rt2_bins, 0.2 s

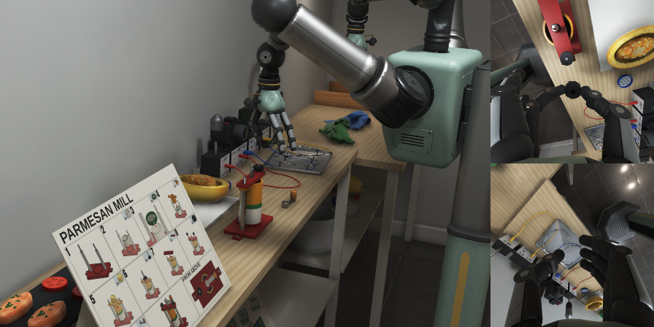R 456 -500 320, 0 1 -100, -90 44 0, 24, tips 0 -22 144, 23 20 146, 0 20 146, -23 19 146. L 444 154 221, 0 0 -100, 97 -24 0, 21, tips 0 21 144, 23 -78 145, 0 -17 146, -23 -79 145. Base. Camera -343 1678 697, 46 -83 -30, -87 -50 5

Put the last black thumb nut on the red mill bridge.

0 128 128 128 128 128 128 207 128 128 128 128 128 128 128 128 128 128 128 128 124 151 128 128 126 186 243 128 128 128 128 128 128 128 128 128 128 128 128 128 128 128
